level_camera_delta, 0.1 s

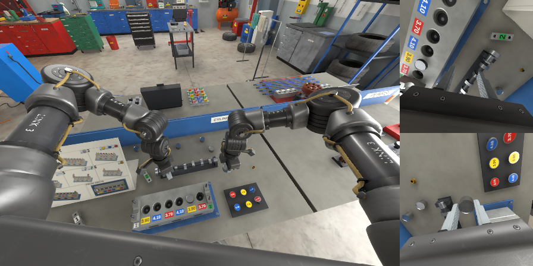R 133 606 311, 0 100 1, 22 1 -98, 35. L -153 581 273, 0 100 -1, -53 1 85, 52. Base. Camera 734, 0 75 66, 100 0 0

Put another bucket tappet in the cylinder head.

R456471458499500500495 L457487537501477500500 B500500500
